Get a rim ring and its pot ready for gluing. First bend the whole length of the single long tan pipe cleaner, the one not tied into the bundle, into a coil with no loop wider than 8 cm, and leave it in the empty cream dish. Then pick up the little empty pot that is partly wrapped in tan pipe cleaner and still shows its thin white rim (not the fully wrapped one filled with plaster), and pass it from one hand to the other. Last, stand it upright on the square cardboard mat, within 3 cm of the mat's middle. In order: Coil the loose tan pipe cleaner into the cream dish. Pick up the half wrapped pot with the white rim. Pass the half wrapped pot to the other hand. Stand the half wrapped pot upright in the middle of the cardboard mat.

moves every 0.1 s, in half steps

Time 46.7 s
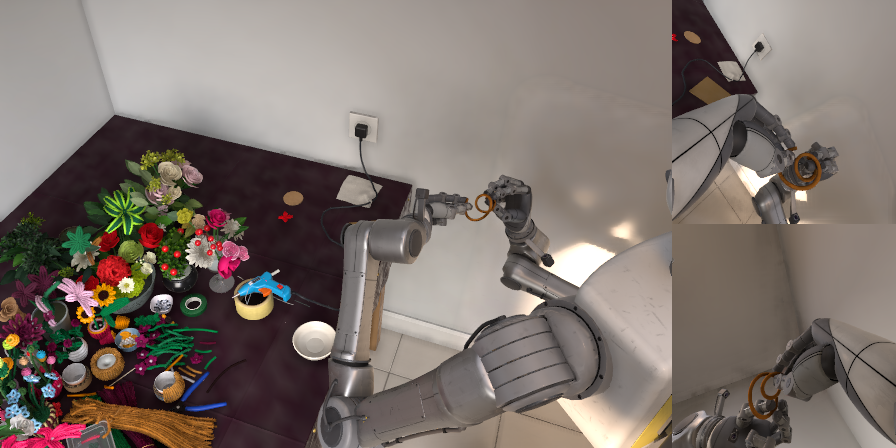C545 R581711478419454463528415545000t518544633i525558635m506557634r489547560e675767431 L566714475594519530535459416000t518456633i525439635m506441634r489453560e509752376

Rt501511496 L505498497495500496500t501489496
Rt501511496 Lt501489496
Rt501511496 Lt501489496
Rt501511496 Lt501489496
Rt501511496 Lt501489496
Rt501511496 Lt501489496
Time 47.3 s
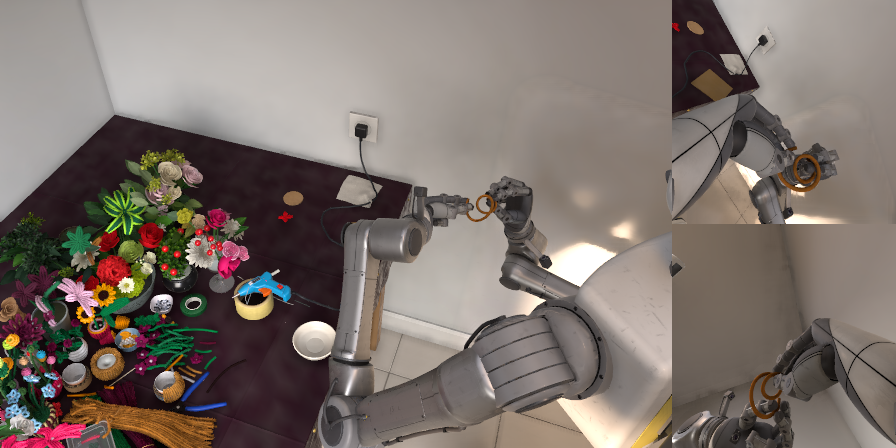C545 R581711478420453462529415543000t518544633i525558635m506557634r489547560e675767433 L567714475594517529534457417000t518456633i525439635m506441634r489453560e509752377

Rt501511496 Lt500493498i499505499m500503499r500501502
Rt501511496 Lt499501500i500500499m500498501r500503507
Rt501511496 Lt499508501i500496500m501494501r500501508
Rt501511496 Lt498509501i500495500m501493501r500501506
Rt501511496 Lr500501505
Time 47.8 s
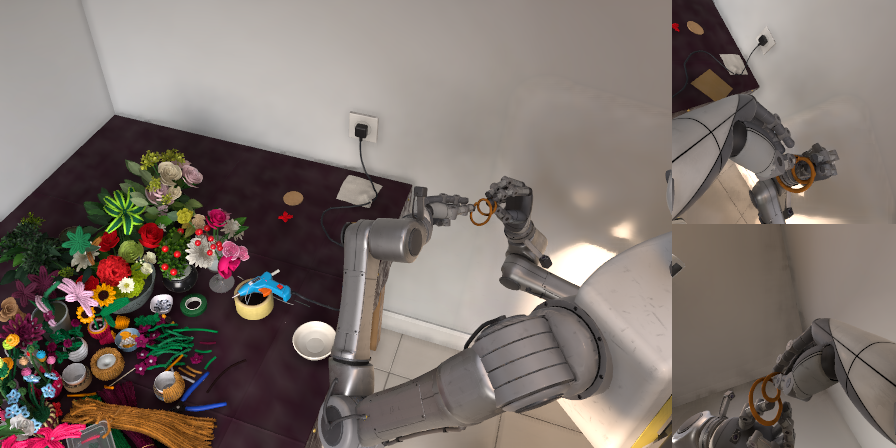C545 R581711478420453462529415543000t518544633i525558635m506557634r489547560e675767433 L567714475594517529534457417011t516463634i525436635m507436635r489455568e509752377

Rt501511496 L501498497
Rt501511496 L495496496t500502500i500498500m500498500
Rt501511496 L487496494i500498500
Rt501511496 L476494491t500503500i500497500m500497500
